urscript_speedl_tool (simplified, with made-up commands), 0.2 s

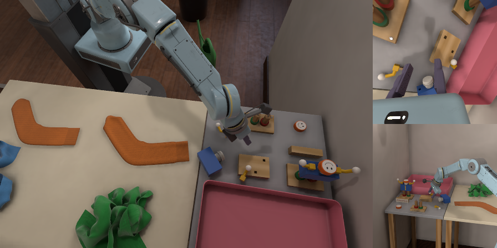R 158 603 233, 47 86 -21, 42 -43 -80, 47. Camera 701, -5 90 44, 100 5 0

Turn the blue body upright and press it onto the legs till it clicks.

speedl(in_tool([-0.207, -0.051, -0.030, 0.28, -0.93, 0.07]), a=5)
rq_move(89)
